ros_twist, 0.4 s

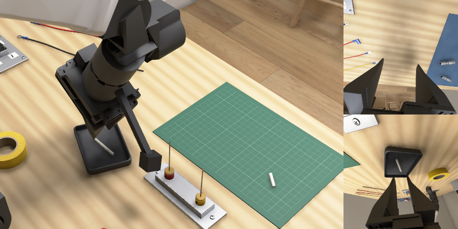R 308 -223 45, -4 53 -85, -100 -7 0, 26. L 397 294 106, -7 -1 -100, 1 100 -1, 75. Camera 2 -760 664, 46 55 -69, 78 -63 1

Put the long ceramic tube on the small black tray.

right_twist: {linear: {x: -0.001, y: 0.000, z: 0.092}, angular: {x: 0.00, y: 0.00, z: 0.00}}
right_gripper: {position: 0.040}
left_twist: {linear: {x: 0.000, y: 0.000, z: 0.000}, angular: {x: 0.00, y: 0.00, z: 0.00}}
left_gripper: {position: 0.075}
